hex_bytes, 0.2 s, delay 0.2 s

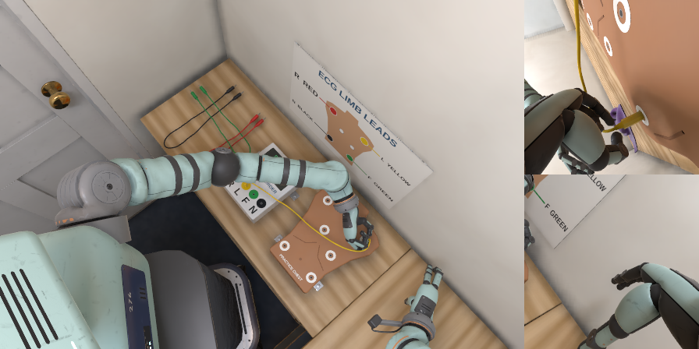R 343 914 46, 24 91 34, 53 -42 74, 81, tips 13 -10 103, 18 89 104, 3 90 105. L 256 978 165, 82 48 -31, 36 0 93, 5, tips 15 -26 90, 15 -51 91, 5 -37 60. Base. Camera 1056, -3 94 34, 100 3 0

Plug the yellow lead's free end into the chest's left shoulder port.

80080080080080080000080080080080080080080080080080880B7EB800800800DE4800800800800800800800800800800800800
